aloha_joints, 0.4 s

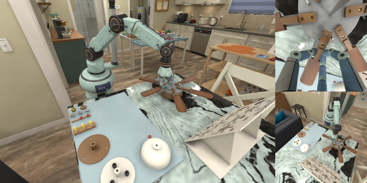R joints -28 40 71 -4 63 40, 533 285 114, 1 1 -100, 98 -18 0, 9, tips 0 -20 145, 10 5 142, 0 6 144. Torso joints 282. Base. Camera 1040 -266 574, -69 45 -57, 55 83 0
[-0.485, 0.694, 1.231, -0.061, 1.092, 0.692, 0.06, 0.000, -0.020, 0.145, 0.010, 0.005, 0.142, 0.000, 0.006, 0.144, 0.282, 0.000, 0.000, 0.000]

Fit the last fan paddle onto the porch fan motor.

[-0.488, 0.687, 1.266, -0.063, 1.063, 0.705, 0.16, 0.000, 0.008, 0.129, -0.017, -0.010, 0.120, 0.027, -0.015, 0.115, 0.282, 0.000, 0.000, 0.000]
